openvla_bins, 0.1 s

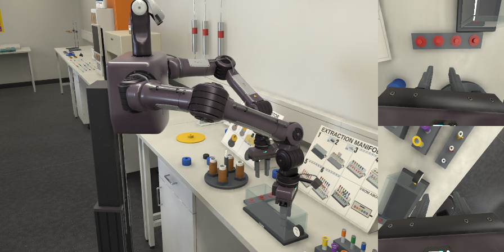R 309 293 1196, 2 95 32, -45 30 -84, 53. L 317 207 1617, 5 97 24, -95 12 -30, 34. Base. Camera 810, -2 -95 -32

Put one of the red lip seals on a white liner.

128 128 128 128 128 128 122 125 137 114 134 151 136 80 128 128 128
